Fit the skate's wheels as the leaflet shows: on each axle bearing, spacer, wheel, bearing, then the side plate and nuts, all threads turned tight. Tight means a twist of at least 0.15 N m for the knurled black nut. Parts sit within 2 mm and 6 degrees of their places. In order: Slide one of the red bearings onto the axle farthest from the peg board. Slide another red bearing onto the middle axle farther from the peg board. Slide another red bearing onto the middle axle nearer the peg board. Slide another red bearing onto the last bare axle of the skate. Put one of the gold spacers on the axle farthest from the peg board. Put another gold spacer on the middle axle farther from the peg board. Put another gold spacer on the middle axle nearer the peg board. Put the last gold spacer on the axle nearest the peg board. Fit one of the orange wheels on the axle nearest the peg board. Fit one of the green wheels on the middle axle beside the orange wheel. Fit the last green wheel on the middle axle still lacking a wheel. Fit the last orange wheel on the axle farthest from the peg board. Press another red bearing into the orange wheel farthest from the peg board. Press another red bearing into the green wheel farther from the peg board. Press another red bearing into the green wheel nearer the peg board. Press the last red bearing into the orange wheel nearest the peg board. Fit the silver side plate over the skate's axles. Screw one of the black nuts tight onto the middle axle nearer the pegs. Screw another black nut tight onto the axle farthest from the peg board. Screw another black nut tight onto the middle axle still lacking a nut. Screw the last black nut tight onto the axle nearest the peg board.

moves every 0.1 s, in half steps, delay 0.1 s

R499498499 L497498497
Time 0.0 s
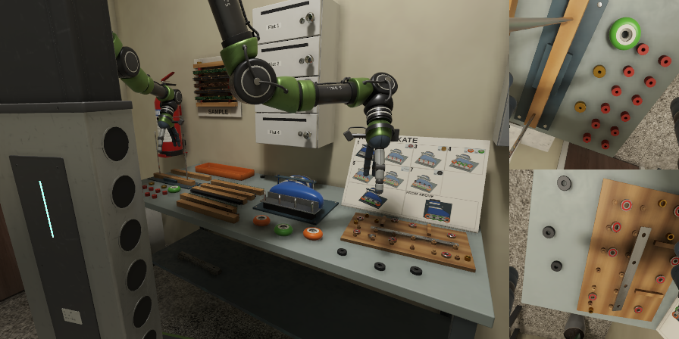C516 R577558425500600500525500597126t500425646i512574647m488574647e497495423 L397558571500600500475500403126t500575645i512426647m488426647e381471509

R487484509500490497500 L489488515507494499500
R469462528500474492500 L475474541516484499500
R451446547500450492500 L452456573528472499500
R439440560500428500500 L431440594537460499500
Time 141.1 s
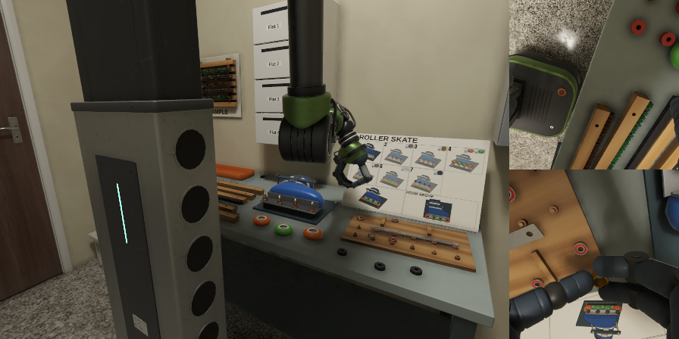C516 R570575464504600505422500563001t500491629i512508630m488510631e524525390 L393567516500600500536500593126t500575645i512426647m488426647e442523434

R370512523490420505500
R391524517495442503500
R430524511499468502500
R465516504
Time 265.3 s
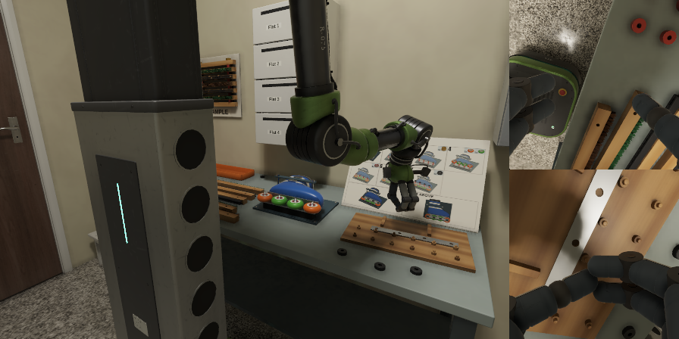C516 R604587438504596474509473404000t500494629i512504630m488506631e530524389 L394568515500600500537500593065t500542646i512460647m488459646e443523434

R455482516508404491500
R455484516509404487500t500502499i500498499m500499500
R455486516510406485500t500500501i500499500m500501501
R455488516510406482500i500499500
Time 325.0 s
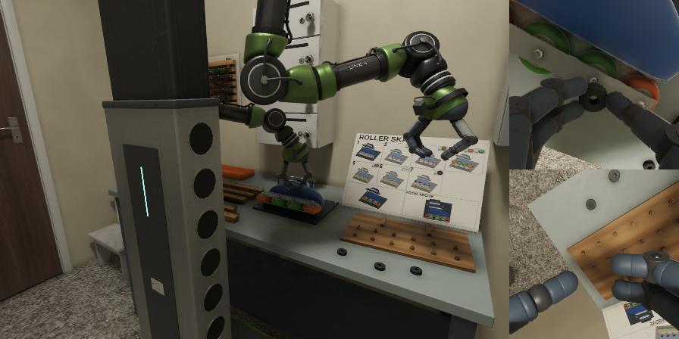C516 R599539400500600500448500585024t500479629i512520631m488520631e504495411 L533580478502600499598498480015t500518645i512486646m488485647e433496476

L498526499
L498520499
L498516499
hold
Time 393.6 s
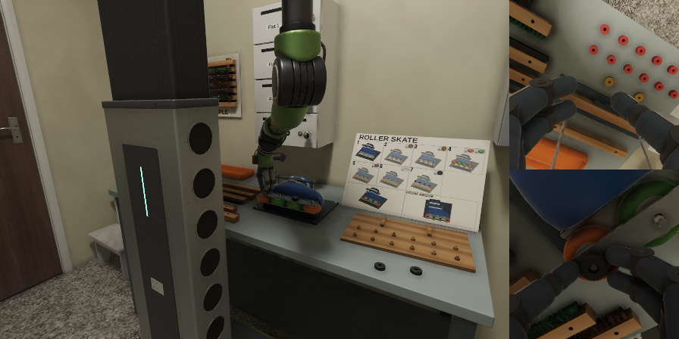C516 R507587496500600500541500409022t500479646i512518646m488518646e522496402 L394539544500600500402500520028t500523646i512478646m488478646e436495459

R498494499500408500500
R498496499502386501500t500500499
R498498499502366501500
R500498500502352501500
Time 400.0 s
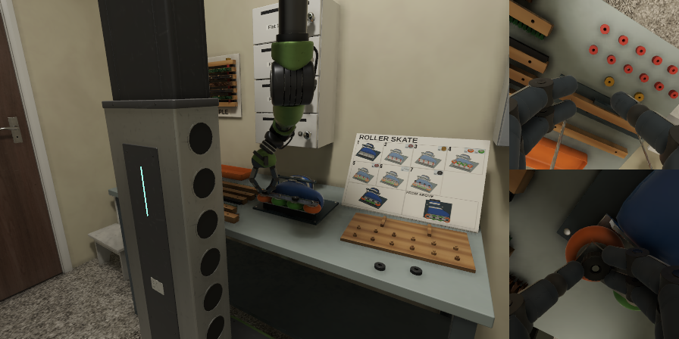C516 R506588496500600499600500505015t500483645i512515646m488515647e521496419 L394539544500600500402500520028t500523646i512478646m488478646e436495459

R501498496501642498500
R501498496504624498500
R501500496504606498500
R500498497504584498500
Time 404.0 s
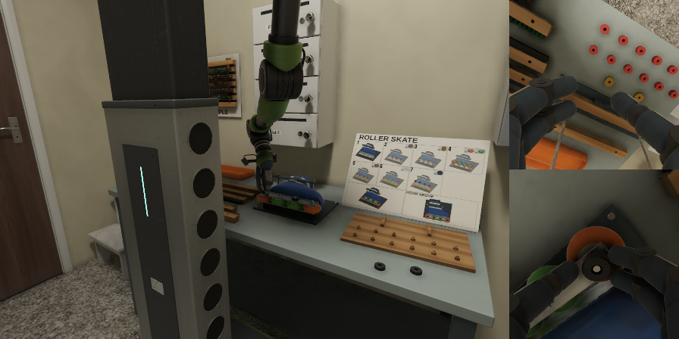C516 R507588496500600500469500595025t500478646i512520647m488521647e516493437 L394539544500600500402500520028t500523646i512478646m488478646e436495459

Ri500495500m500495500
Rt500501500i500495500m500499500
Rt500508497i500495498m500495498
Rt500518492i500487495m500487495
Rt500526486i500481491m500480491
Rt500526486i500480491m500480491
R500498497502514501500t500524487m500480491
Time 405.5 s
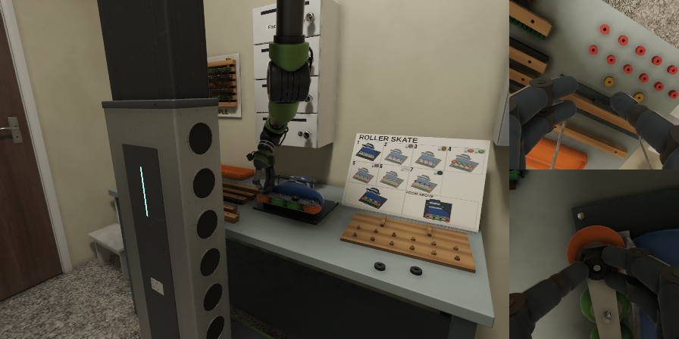C516 R506587496500600499572500569009t500489643i512514646m488515646e521495430 L394539544500600500402500520028t500523646i512478646m488478646e436495459

R503506497502652501500
R501506496500650500500t500518491i500484493m500484493
R501506496500650500500
R501506496500646500500
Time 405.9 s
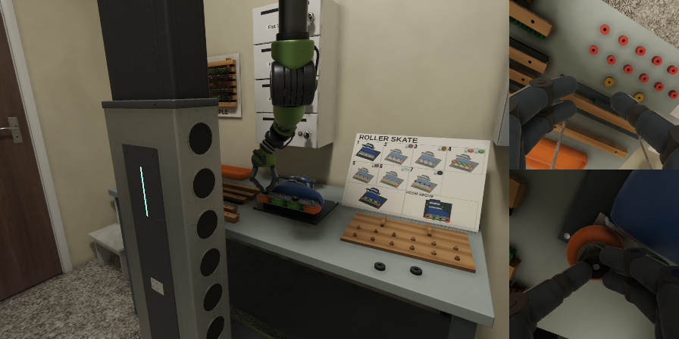C516 R506587496500600499598500478007t500489642i512513646m488514645e521496412 L394539544500600500402500520028t500523646i512478646m488478646e436495459

R502506494500630500500t500519490i500483492m500482492
R501508490500614500500
R499508489500596500500
R496506489500566500500
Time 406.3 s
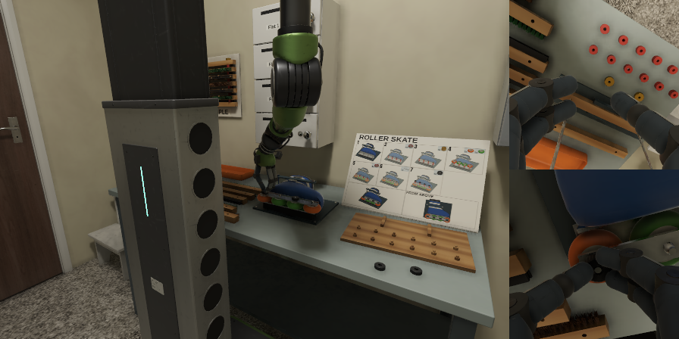C516 R507587498500600500563500423005t500490642i512509645m488516646e521496405 L394539545500600500402500520028t500523646i512478646m488478646e436495459

R495508488
hold
hold
hold
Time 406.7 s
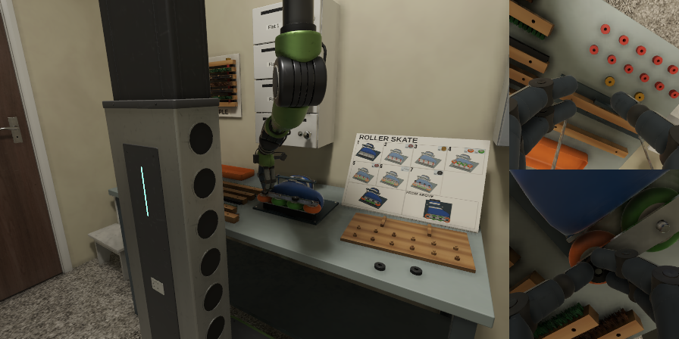C516 R508587498500600501540500408004t500491641i512506644m488517646e522496402 L394539544500600500402500520028t500523646i512478646m488478646e436495459

Rt500517492i500491495m500480492
R492506488499504502500t500510496i500497497m500486495
Rt500496502i500508501m500497499
Rt500486504i500516503m500505501
Rt500484504i500518503m500506501
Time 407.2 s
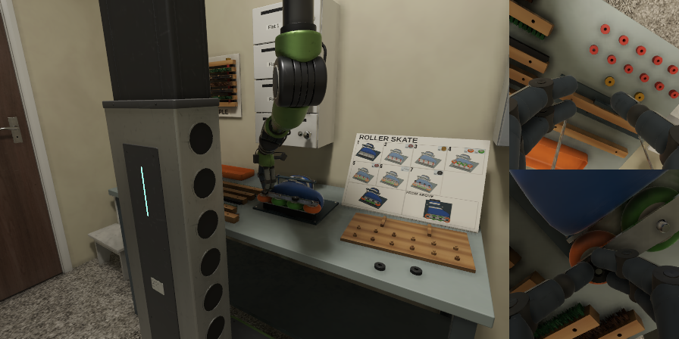C516 R508587498500600501539501408004t500491642i512507643m488518646e522496402 L394539544500600500402500520028t500523646i512478646m488478646e436495459

R492506488t500483504i500520504m500506501 L497500497
Rt500493501i500522504m500505500
Rt500499500i500524504m500503500
R496502486497500500500i500526505m500502500
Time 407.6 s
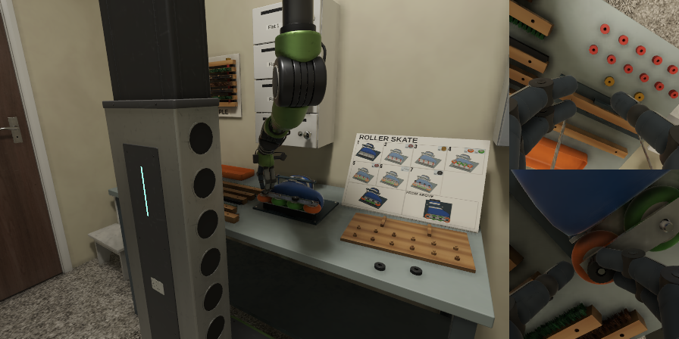C516 R507587498500600501538501408027t500474646i512511643m488525646e522496402 L394539545500600500402500520028t500523646i512478646m488478646e436495459

R506482492i500528505
R528456507500496500500i500506501m500499500
R573448496500486500500i500492499m500498500
R614456470500474500500i500488499
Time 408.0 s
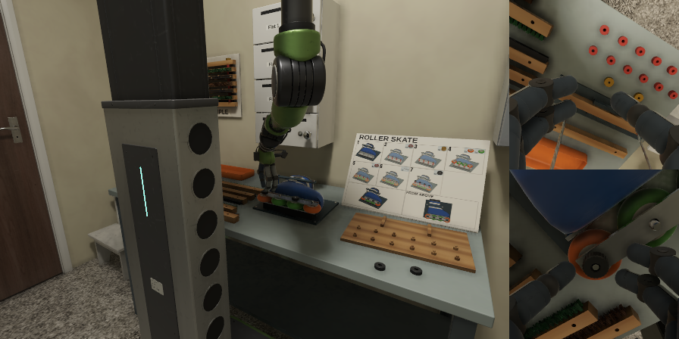C516 R509583497500600500539500408037t500475645i512534647m488525647e522496401 L394539544500600500402500520028t500523646i512478646m488478646e436495459

R636470434498460499500
R636482405500450500500
R624490382500444500500
R616496370500440500500
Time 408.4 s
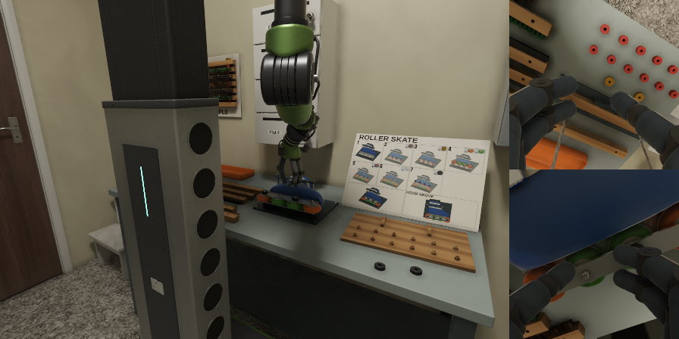C516 R534578484499600500563500422031t500476645i512524647m488523646e514495395 L394539544500600500402500520028t500523646i512478646m488478646e436495459

R607502362500440497500
R602506359500440497500
R597512355500440497500
R594514352499440494500
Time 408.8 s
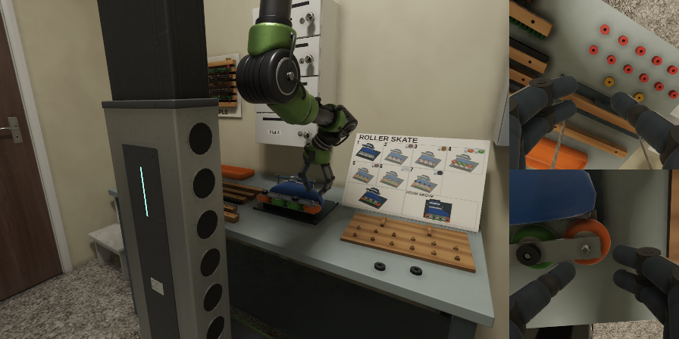C516 R552579461500600502586501448031t500476645i512524647m488523646e505494398 L394539544500600500402500520028t500523646i512478646m488478646e436495459

R587520349499440489500
R578524344500440484500
R571530340494440485500
R563534339491440490500
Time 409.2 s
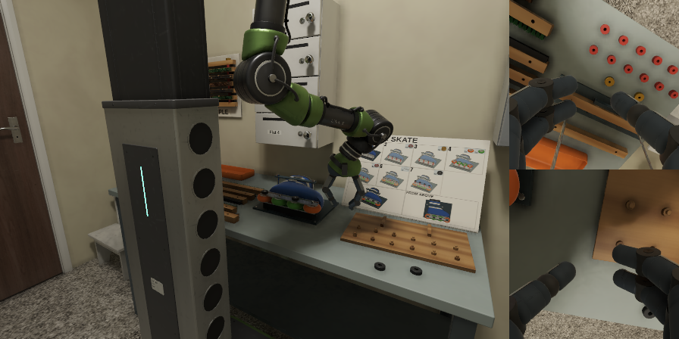C516 R565582439505600505597496477031t500476645i512524647m488523646e503494405 L394539544500600500402500520028t500523646i512478646m488478646e436495459

R555542337487444497500
R544550341486448504500
R527554358488462511500
R512550385491476514500
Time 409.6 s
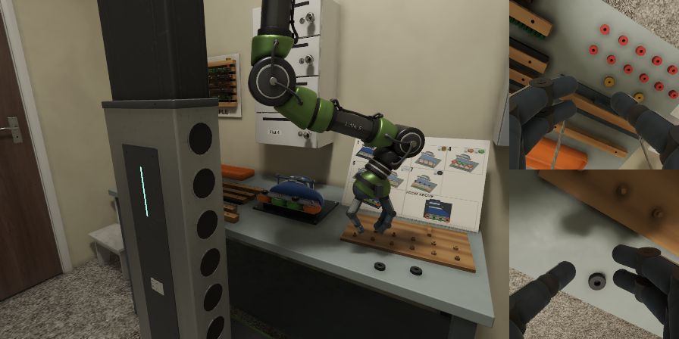C516 R574590409505600502599495511031t500476645i512524647m488523646e512496412 L394539544500600500402500520028t500523646i512478646m488478646e436495459

R502534426494488511500
R499518463
R497506487
hold
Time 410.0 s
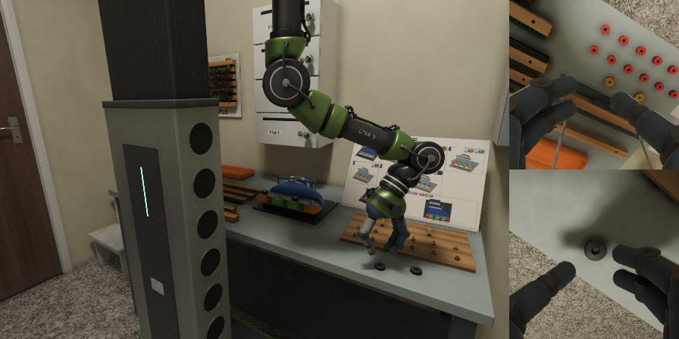C516 R574595400500600500599500516031t500476645i512524647m488523646e517496412 L394539544500600500402500520028t500523646i512478646m488478646e436495459

hold
R503518500500488500500
R503538500500480500500
R504548501500480500500
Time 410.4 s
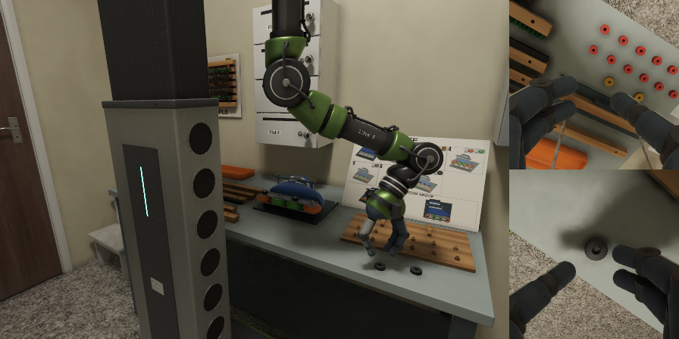C516 R575597400500600500598500521031t500476645i512524647m488523646e519496412 L394539544500600500402500520028t500523646i512478646m488478646e436495459

R500546500498488499500
R501536498
R498526499
R498514499
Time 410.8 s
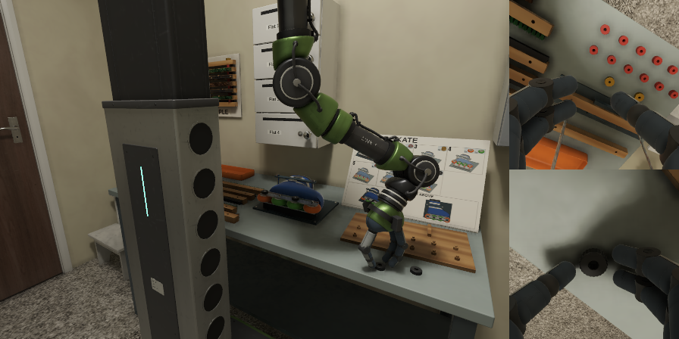C516 R575604400500600499596500526031t500476645i512524647m488523646e522496412 L394539544500600500402500520028t500523646i512478646m488478646e436495459

hold
hold
hold
Rt500504500i500496500m500496500
Ri500495500m500495500
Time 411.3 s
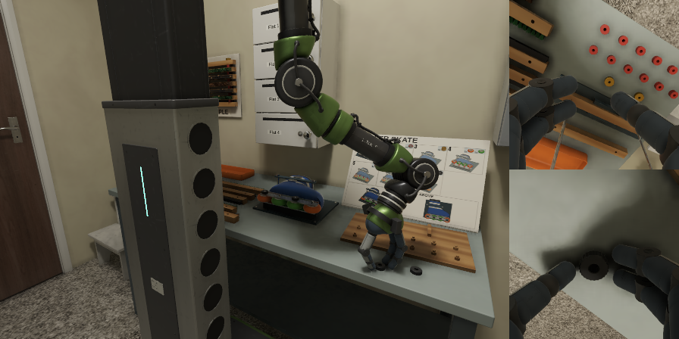C516 R575604400501600499596500526030t500476645i512523647m488523646e523496412 L394539544500600500402500520028t500523646i512478646m488478646e436495459

Rt500505500
Rt500505500i500495500m500495500
Ri500495500m500495500
Rt500505500i500495500m500495500
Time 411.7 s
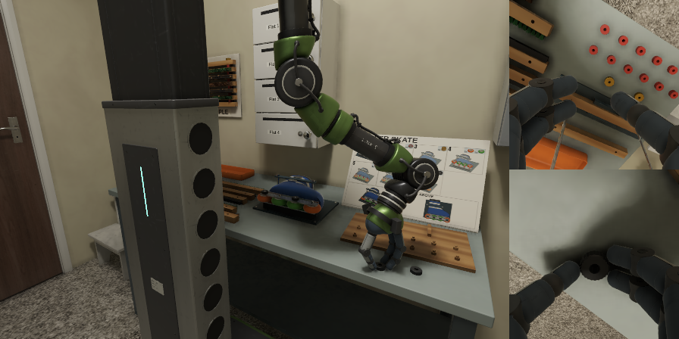C516 R575604400500600499596500526021t500480645i512518647m488518647e523496412 L394539544500600500402500520028t500523646i512478646m488478646e436495459

Rt500505500i500495500m500495500
Rt500501500i500499500m500499500
Rt500504499i500498499m500498499
Rt500507497i500495498m500495498
R500500500t500508497
R503486500t500508497i500494498m500494498
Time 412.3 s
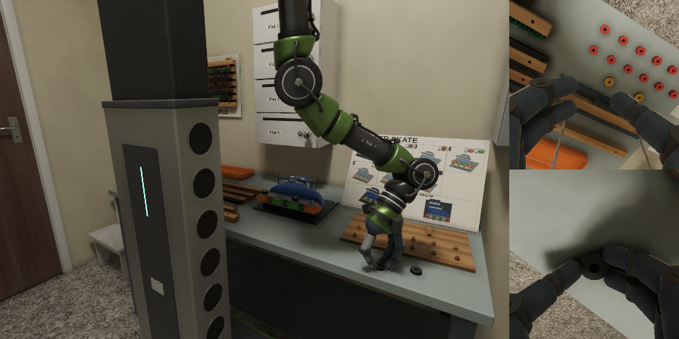C516 R575604400500600499596500526017t500481646i512516647m488515647e523496412 L394539544500600500402500520028t500523646i512478646m488478646e436495459

R502464504501496498500
R509436526500474500500
R513418553500450500500
R512416573500424500500
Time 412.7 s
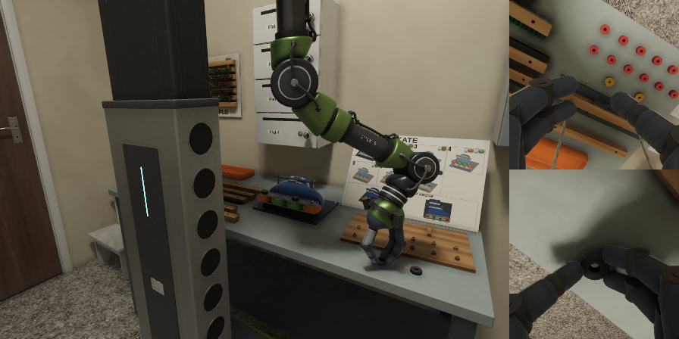C516 R576598402501600499594500533016t500482645i512516646m488515647e518496412 L394539544500600500402500520028t500523646i512478646m488478646e436495459

R503428581502410501500
R493442580502402501500
R487452578502400501500
R481460576500400500500
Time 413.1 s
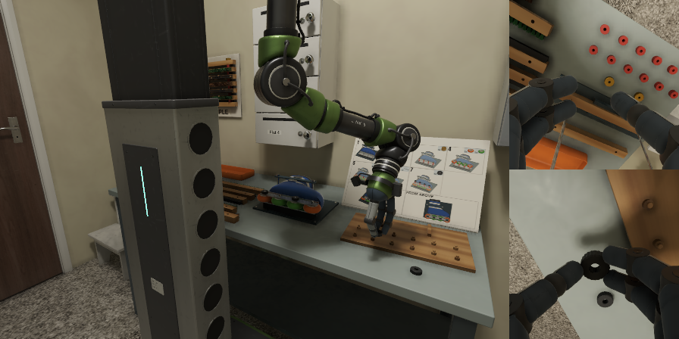C516 R577587414500600500571500571016t500482645i512516646m488515647e512496410 L394539544500600500402500520028t500523646i512478646m488478646e436495459

R479464576500400500500
R474468575500400500500
R470472574502400501500
R467476574502400501500
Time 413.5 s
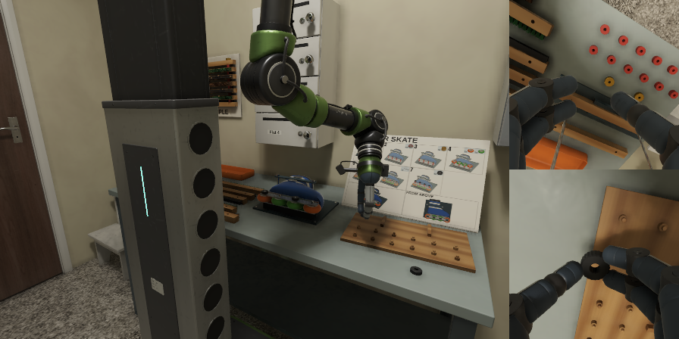C516 R573580429500600499511501599016t500482645i512516646m488515647e506495402 L394539544500600500402500520028t500523646i512478646m488478646e436495459

R465478573502400501500
R465480573502400501500
R463482573502400501500
R460484573502400501500
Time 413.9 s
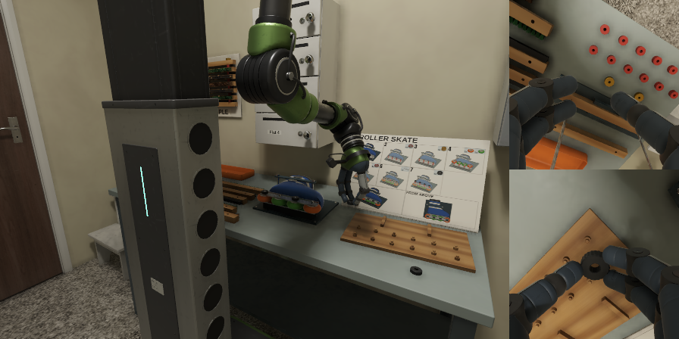C516 R568576440500600499460501592016t500482645i512516646m488515647e506494396 L394539544500600500402500520028t500523646i512478646m488478646e436495459

R457486571500400500500
R455488572502402501500
R454490571502402501500
R451492571502402501500
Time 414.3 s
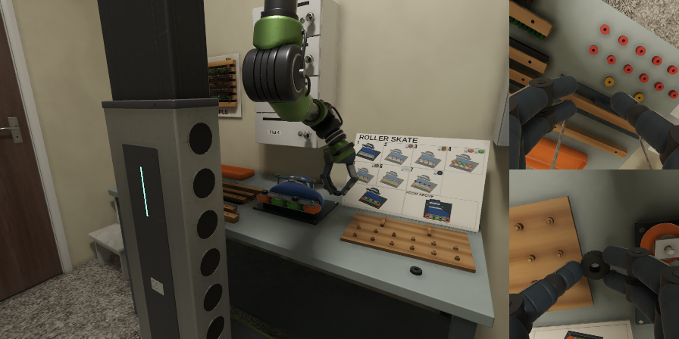C516 R560574455500600499412500548016t500482645i512516646m488515647e511493388 L394539544500600500402500520028t500523646i512478646m488478646e436495459

R450492570503400500500
R447494570502400501500
R444494570502400501500
R441496571502400501500
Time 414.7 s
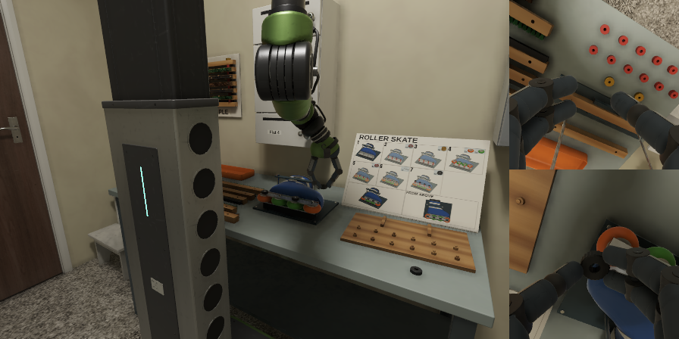C516 R552573465500600499400500498016t500482645i512516646m488515647e514492385 L394539544500600500402500520028t500523646i512478646m488478646e436495459

R438498571503400503500
R432502569503400503500
R429504566502400501500
R420508561502400501500
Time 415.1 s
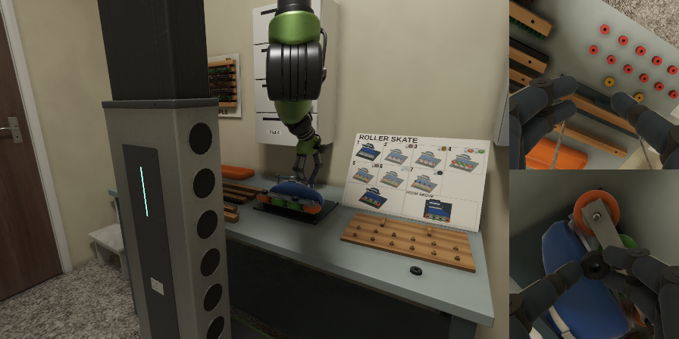C516 R540572479501600499423500436016t500482645i512516646m488515647e519493386 L394539544500600500402500520028t500523646i512478646m488478646e436495459

R413512555502404501500
R408518535502418504500
R412520518502436504500
R439518501500460503500
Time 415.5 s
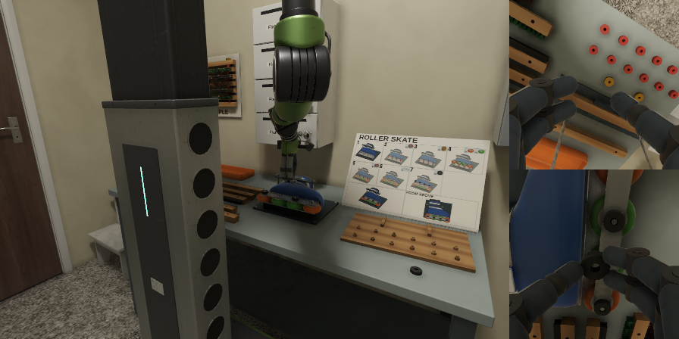C516 R528574487501600499462500407016t500482645i512516646m488515647e521493388 L394539544500600500402500520028t500523646i512478646m488478646e436495459

R469510497
R490504497
hold
hold
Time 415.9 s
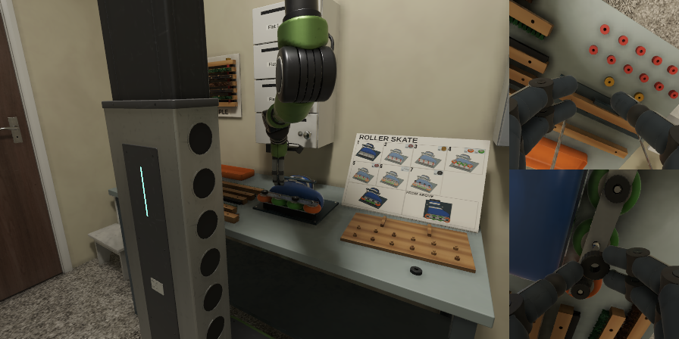C516 R520576488501600500479500402016t500482645i512516646m488515647e523494389 L394539544500600500402500520028t500523646i512478646m488478646e436495459

R500514497500500503500
R500528497502500504500
R500540497
R500542497502500504500
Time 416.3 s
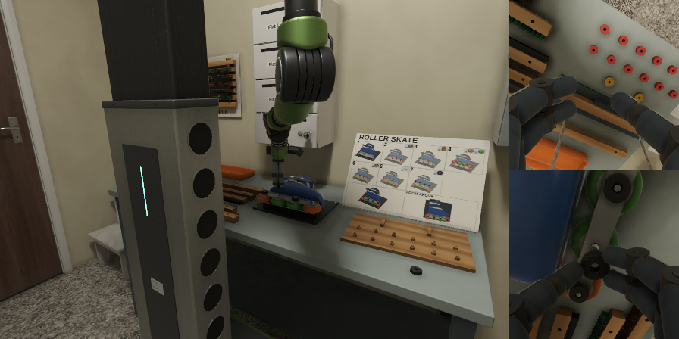C516 R520579487499600500479500402016t500482645i512516646m488515647e523494389 L394539544500600500402500520028t500523646i512478646m488478646e436495459

R500536497
R500526497
R498520499
R498516499
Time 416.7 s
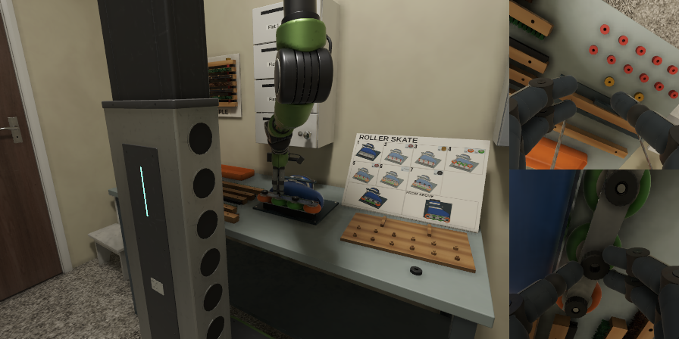C516 R520586487498600500479500402016t500482645i512516646m488515647e522494391 L394539544500600500402500520028t500523646i512478646m488478646e436495459

hold
hold
hold
R500502497500530500500t500508498i500492498m500493498
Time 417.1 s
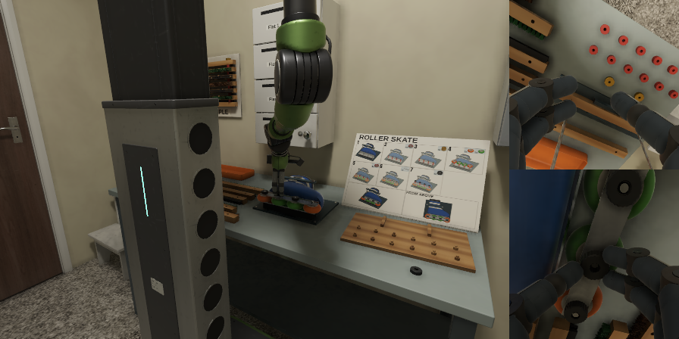C516 R520587487498600500479500402016t500482645i512516646m488514646e522494392 L394539544500600500402500520028t500523646i512478646m488478646e436495459

R501502496500558500500t500509497i500491497m500492497
R503502497500580500500t500510497
R501502498498598499500
R501502498498620499500i500493497
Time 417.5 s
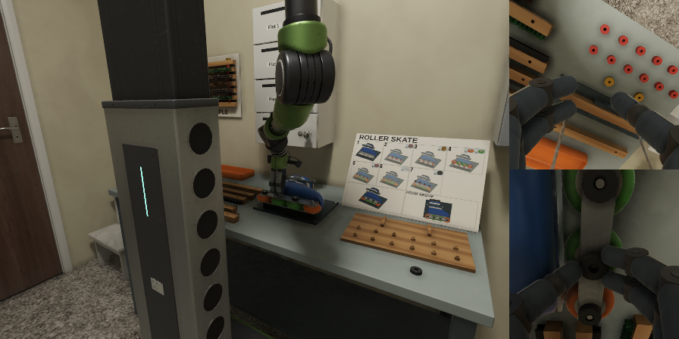C516 R520587487497600501450499413015t500481645i512514646m488513646e524495393 L394539544500600500402500520028t500523646i512478646m488478646e436495459

R503502497500640497500
R503502497500650497500
R503502497497654497500
R501502496496654499500
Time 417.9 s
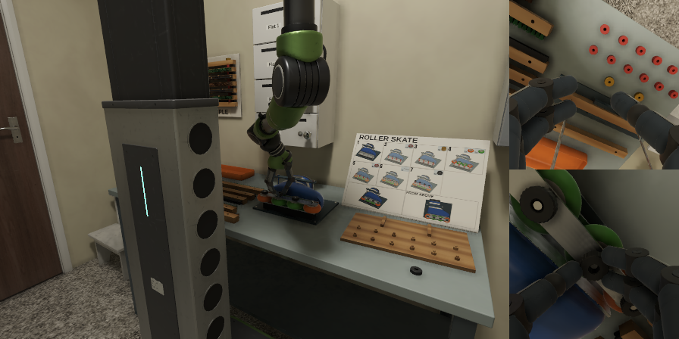C516 R520587487498600502403499475015t500482645i512515646m488513646e523496403 L394539544500600500402500520028t500523646i512478646m488478646e436495459

R501500496496656499500
R499500494496654499500
R498500496496654499500
R498500496497654500500
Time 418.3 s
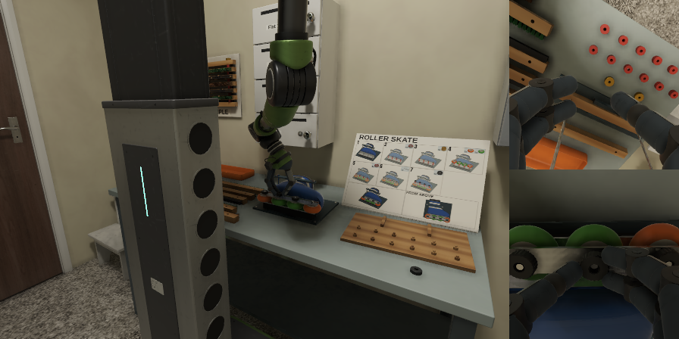C516 R520587487500600502420499560015t500482645i512515646m488513646e520496417 L394539544500600500402500520028t500523646i512478646m488478646e436495459

R498500496497654500500
R498500496499654502500
R498502496497654503500
R497502497497654503500
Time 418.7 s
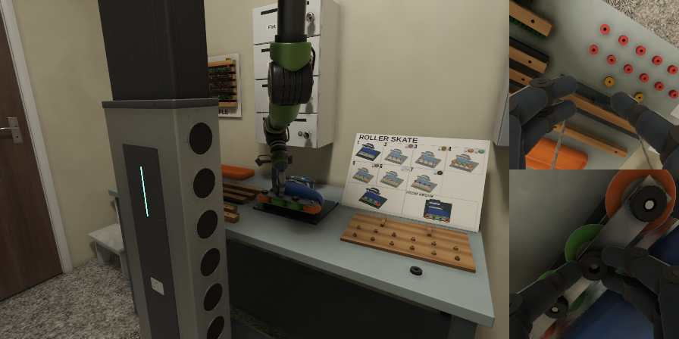C516 R520587487501600501508499600015t500482645i512515646m488513646e521495425 L394539544500600500402500520028t500523646i512478646m488478646e436495459

R497502497497654503500
R497500497499654502500
R497500497502654501500
R497500500502654501500
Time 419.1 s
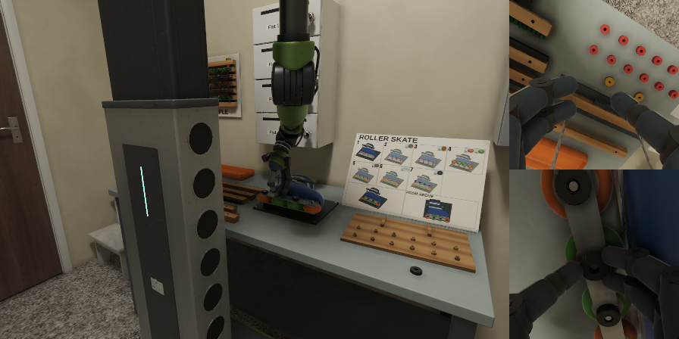C516 R520587487501600499576500565015t500482645i512515646m488513646e522496422 L394539544500600500402500520028t500523646i512478646m488478646e436495459

R497502500502656501500
R497502500502656501500
R500500500502656501500
R500500500502654501500
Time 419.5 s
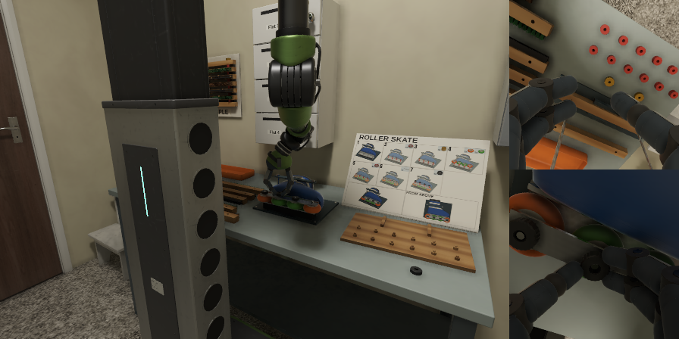C516 R520587487500600499595499470015t500482645i512515646m488513646e520496405 L394539544500600500402500520028t500523646i512478646m488478646e436495459

R500500500502644501500
R500502500503624500500
R501502498501606498500
R501502498503588500500
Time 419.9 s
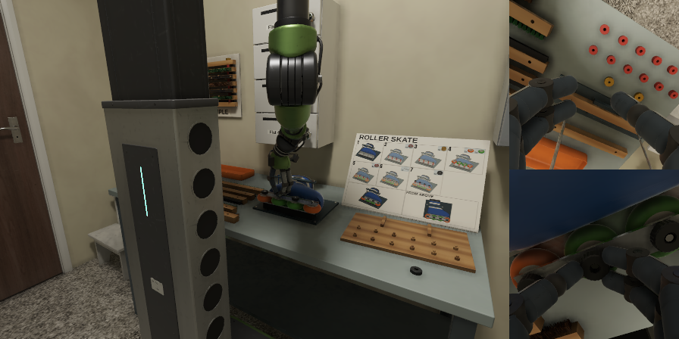C516 R520587487500600499548499412015t500482645i512515646m488513646e519495395 L394539544500600500402500520028t500523646i512478646m488478646e436495459

R500500500503558500500
R500500500503530500500
hold
hold
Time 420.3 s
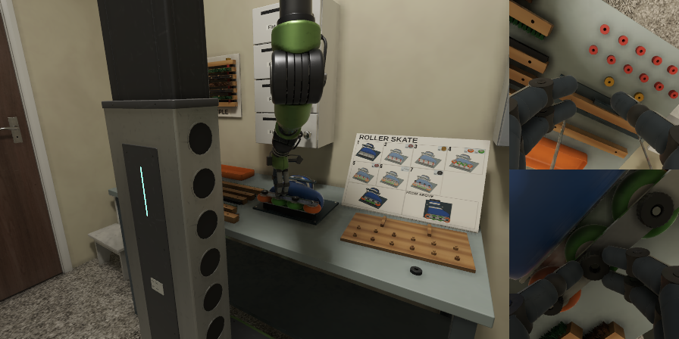C516 R519587487499600500524500403015t500482645i512515646m488513646e520494392 L394539544500600500402500520028t500523646i512478646m488478646e436495459

hold
Rt500507497i500495498m500495498
Rt500502500i500498500m500499500
Rt500499500i500501500m500501500
Rt500497500i500502500m500502500
Rt500497500i500503500m500503500
hold
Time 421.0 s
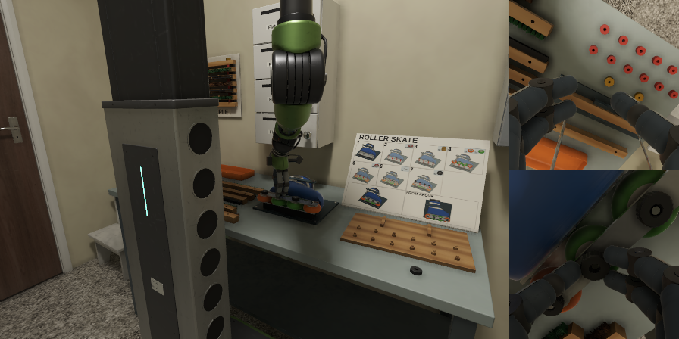C516 R520587487499600500524500403019t500480645i512517646m488515646e520494392 L394539544500600500402500520028t500523646i512478646m488478646e436495459

Ri500502500
hold
R501500498500494500500m500502500
R500498497500468500500i500501500m500503500
R500498497500440500500
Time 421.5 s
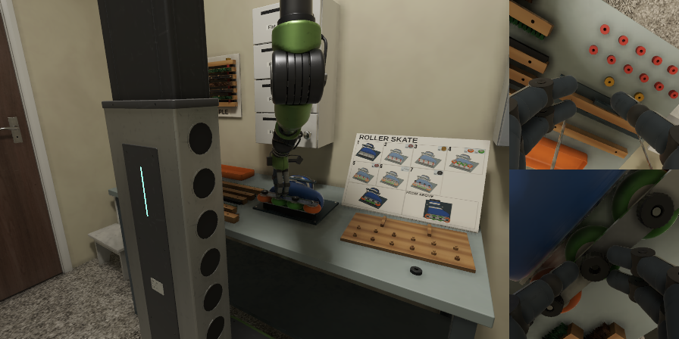C516 R520587487499600500525500403023t500478645i512519646m488518646e520494392 L394539544500600500402500520028t500523646i512478646m488478646e436495459

R498494499500418500500i500501500
R499496502502398501500
R499496502502376501500
R500500500502358501500
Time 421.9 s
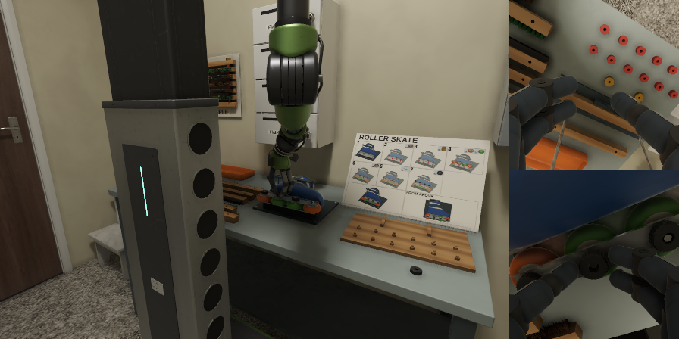C516 R520587487500600499568499426025t500478645i512520646m488520646e519495396 L394539544500600500402500520028t500523646i512478646m488478646e436495459

R500498500502348501500
R500498500502346501500
R501498498500346500500
R500500497500348500500
